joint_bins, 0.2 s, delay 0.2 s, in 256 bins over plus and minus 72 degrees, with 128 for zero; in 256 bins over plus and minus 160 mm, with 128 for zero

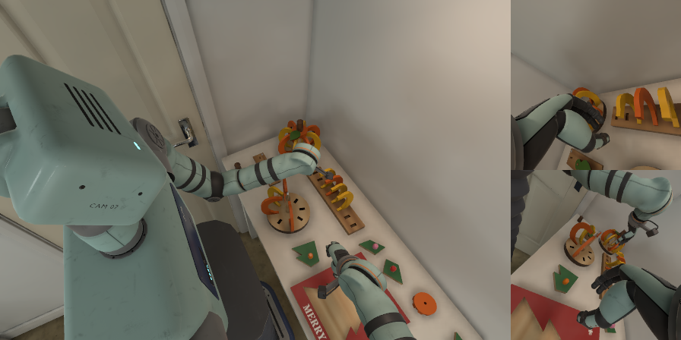R joints 57 51 -84 113 66 -42 23, 358 -67 152, 0 0 -100, 34 94 0, 42, tips 13 12 105, 18 66 105, 3 67 105. L joints 19 8 -14 100 20 -121 101, 469 235 153, -1 1 -100, -68 -73 0, 15, tips 12 -25 104, 20 -53 105, 6 -53 105. Torso joints 414. Base. Camera 132 -233 936, 17 57 -80, 91 -41 -10

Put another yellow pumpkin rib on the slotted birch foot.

128 128 128 128 128 128 128 133 128 128 128 128 128 128 128 128 128 145 120 139 99 125 120 158 48 128 128 128 128 128 128 128 128 128 128 128 128 128
